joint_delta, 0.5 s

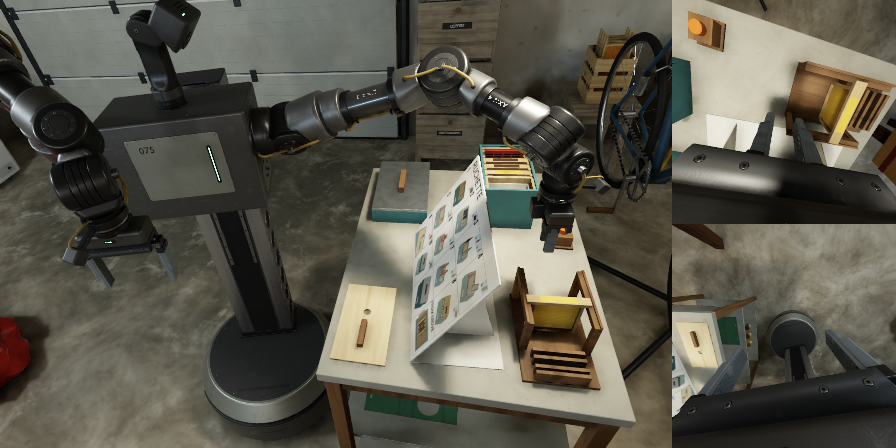R joints 149 -6 -133 101 -29 49 -158, 457 -10 310, 0 0 -100, 0 -100 0, 110. L joints -29 114 -7 59 -66 34 -30, 337 804 168, 1 5 -100, 98 -22 0, 27. Torso joints 727. Base. Camera 1012 381 846, -77 -3 -64, 4 99 -10

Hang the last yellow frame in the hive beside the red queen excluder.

R501501501501500501500500 L176630554289662769622500 B500500500
